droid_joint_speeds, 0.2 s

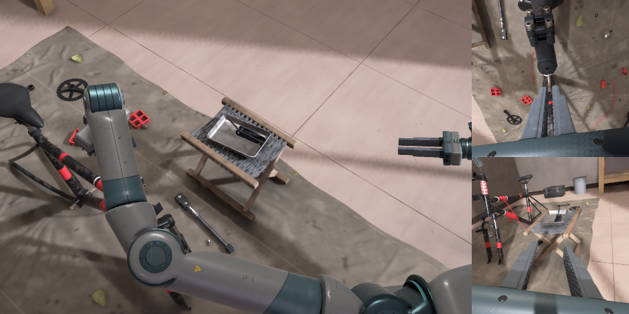R joints 25 23 -13 101 -94 66 -28, 650 -87 435, 33 91 -26, 85 -41 -33, 45. L joints 124 74 -107 65 79 -94 -144, 557 794 649, 21 25 -95, -76 65 0, 9. Torso joints 189. Camera -166 537 1596, 58 -7 -81, -11 -99 1

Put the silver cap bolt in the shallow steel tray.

[0.00, 0.00, 0.00, 0.00, 0.00, 0.00, 0.00, 0.65, -0.09, -0.08, 0.01, 0.19, 0.04, 0.01, 0.31, 1.00, 0.000]
